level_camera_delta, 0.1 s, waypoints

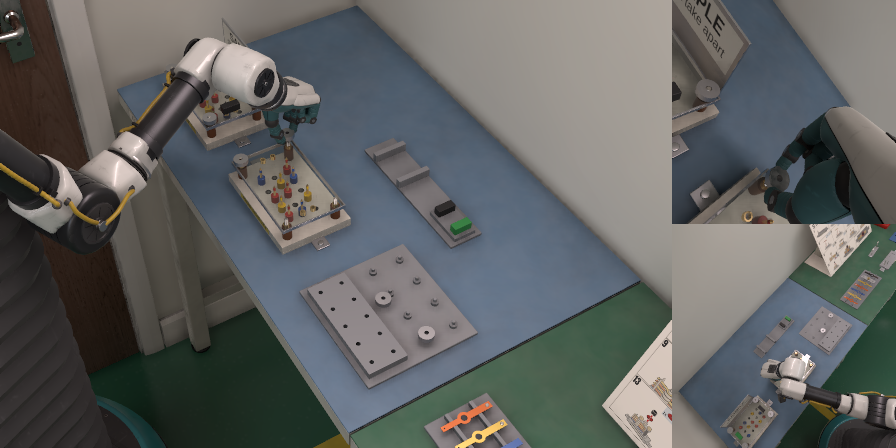R -87 1069 1187, 0 100 0, 57 0 82, 8, tips 15 31 124, 16 64 126, 6 45 62, -10 43 56, -22 42 50. Base. Camera 1145, 0 74 68, 100 1 0

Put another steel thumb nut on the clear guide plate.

R500510500500500500492t501511497i502489497m500500500r500500500l501499501 B500500500
